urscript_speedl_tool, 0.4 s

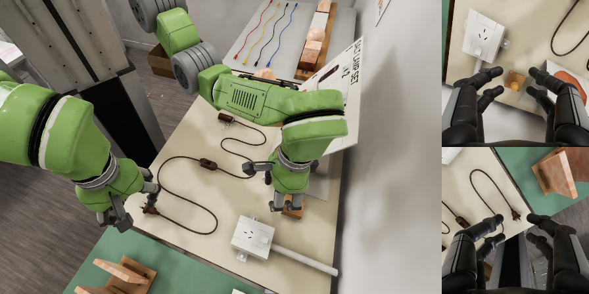R -193 411 154, -4 100 5, -82 0 -57, 36, tips 18 -26 147, 18 26 146, -18 26 146, -18 -26 146. L 118 468 198, 0 100 0, -3 0 100, 40, tips 18 28 147, 18 -27 147, -18 -27 146, -18 27 147. Base. Camera 590, -3 82 58, 100 4 0

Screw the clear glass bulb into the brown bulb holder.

speedl(in_tool([0.000, 0.000, 0.000, 0.00, 0.00, 0.00]), a=5) # right
rq_move(183) # right
set_thumb([0.000, 0.000, 0.000]) # right
set_index([0.000, 0.000, 0.000]) # right
set_middle([0.000, 0.000, 0.000]) # right
set_ring([0.000, 0.000, 0.000]) # right
speedl(in_tool([-0.055, -0.028, 0.027, -0.01, 0.01, -1.29]), a=5) # left
rq_move(174) # left
set_thumb([0.000, 0.000, 0.000]) # left
set_index([0.000, 0.000, 0.000]) # left
set_middle([0.000, 0.000, 0.000]) # left
set_ring([0.000, 0.000, 0.000]) # left
set_base([0.000, 0.000, 0.000])
